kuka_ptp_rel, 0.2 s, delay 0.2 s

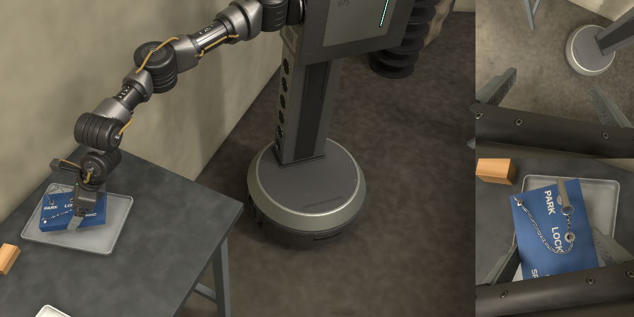R joints 86 72 -90 36 -71 -26 -30, 388 -896 62, -8 -52 -85, -99 15 0, 100. L joints 123 3 -129 58 -62 73 -155, 592 69 280, -28 -36 -89, -80 60 1, 110. Torso joints 702. Camera 1132 -673 1047, -61 18 -77, 29 96 0

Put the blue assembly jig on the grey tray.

R: PTP_REL {A1 -0.02, A2 -0.04, A3 -0.01, A4 -0.10, A5 0.04, A6 0.04, A7 -0.05}
R: GRIP(89.9)
L: PTP_REL {A1 0.00, A2 -0.03, A3 -0.14, A4 -0.08, A5 0.06, A6 0.11, A7 -0.04}
